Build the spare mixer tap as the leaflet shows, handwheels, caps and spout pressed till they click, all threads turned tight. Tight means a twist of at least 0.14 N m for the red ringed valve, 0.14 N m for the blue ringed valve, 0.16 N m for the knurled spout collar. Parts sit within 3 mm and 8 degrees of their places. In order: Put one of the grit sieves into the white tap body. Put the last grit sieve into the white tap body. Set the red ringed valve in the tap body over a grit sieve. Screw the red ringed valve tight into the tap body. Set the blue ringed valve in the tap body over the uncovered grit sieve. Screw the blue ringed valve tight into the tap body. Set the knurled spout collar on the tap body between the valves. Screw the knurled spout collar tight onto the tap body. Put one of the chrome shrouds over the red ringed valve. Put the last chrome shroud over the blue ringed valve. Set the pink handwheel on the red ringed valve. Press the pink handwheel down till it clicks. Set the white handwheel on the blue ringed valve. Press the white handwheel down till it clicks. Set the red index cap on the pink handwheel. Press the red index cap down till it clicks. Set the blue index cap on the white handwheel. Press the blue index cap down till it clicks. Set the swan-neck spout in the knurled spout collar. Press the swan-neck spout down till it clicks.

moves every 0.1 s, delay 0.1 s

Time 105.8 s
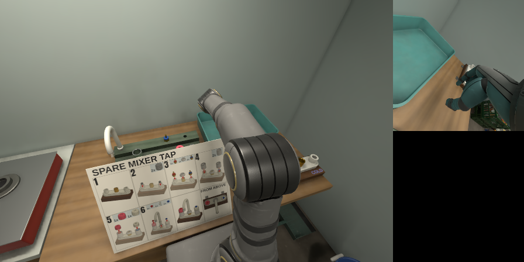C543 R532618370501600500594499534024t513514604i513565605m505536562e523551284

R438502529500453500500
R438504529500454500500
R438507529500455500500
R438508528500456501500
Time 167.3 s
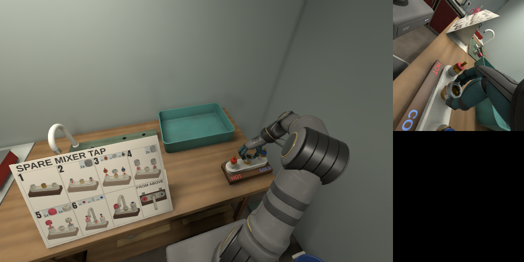C543 R557642361500600502400500501035t513515604i520563605m506562605e555562298

R500500501
Ri499493499m499492497
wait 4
R499500501500510500500t501520496i499491499
R499500501500521500500t501522495i499490498m500490497
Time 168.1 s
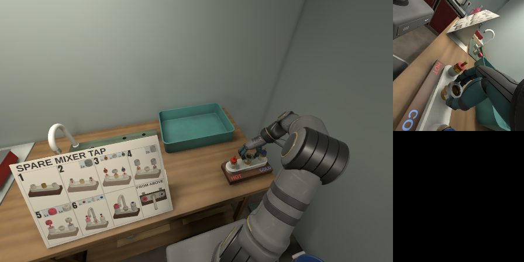C543 R558642361500600502400500506035t513515604i520563605m505562605e555562298

R499500501500537500500t501523494
R499500501500549500500
R499500501500559500500
R499500501500563500500
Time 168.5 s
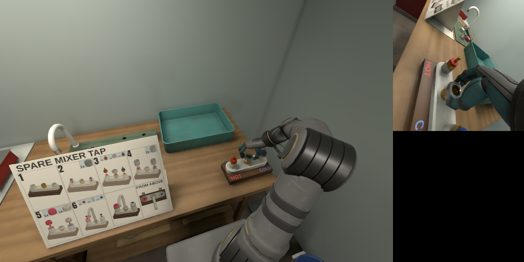C543 R557642361501600501414500550035t512515604i520562605m505562605e549556291

R499500501500565500500
R499500501500565500500
R499500501500561500500
R499500501500555500500
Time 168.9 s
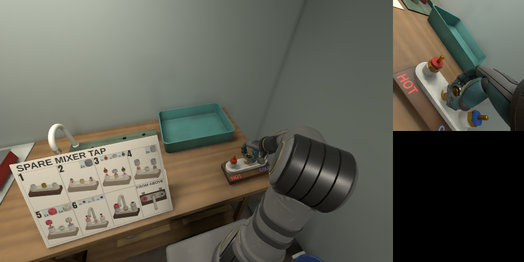C543 R558643361502600500470501595035t511515604i520562605m505562605e538550280

R499500501500547500500t504523495
R499500501501538500500
R499500501501530500500
R499500501501525500500t505523494
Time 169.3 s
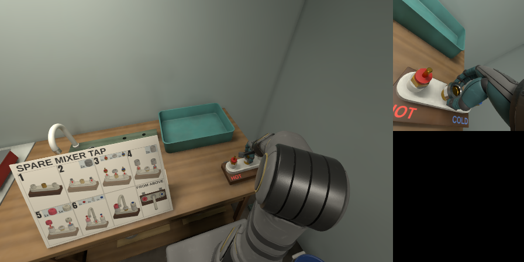C543 R558643360501600499518501598034t511515604i520563605m505562605e532549276

R499500502500522500500
R498500502500521500500
R498500502500523500500
R499500502500528499500
